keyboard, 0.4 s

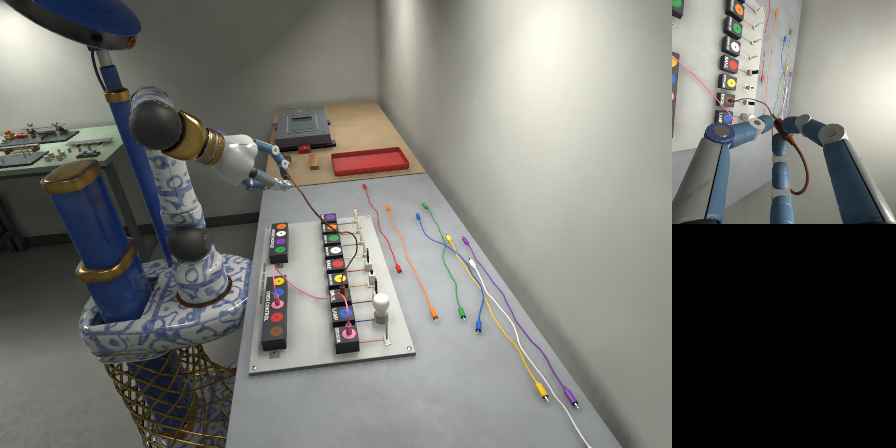R -125 321 710, 65 61 45, 75 -60 -28, 14, tips 0 -22 147, 11 0 144, -11 0 144. Base. Camera 702, -4 52 85, 100 7 0

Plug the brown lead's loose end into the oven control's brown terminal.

> a46 f56 s60 k17 q7 l4 x2
